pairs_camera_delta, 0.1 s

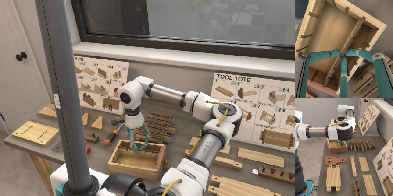R -41 230 1080, 8 85 52, 28 -52 80, 12, tips 0 -15 199, 9 4 200, -9 5 199. Base. Camera 831, -9 -83 -55

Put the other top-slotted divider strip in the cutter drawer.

position x=+0 y=+0 z=+0 rotation rx=+0.1 ry=+0.0 rz=-0.1 grip=+4 thumb thumb_x=+0 thumb_y=+1 thumb_z=+0 index index_x=+3 index_y=+2 index_z=+0 middle middle_x=-3 middle_y=+1 middle_z=+0 | base forward=+0 left=+0 turn_left=+0.0
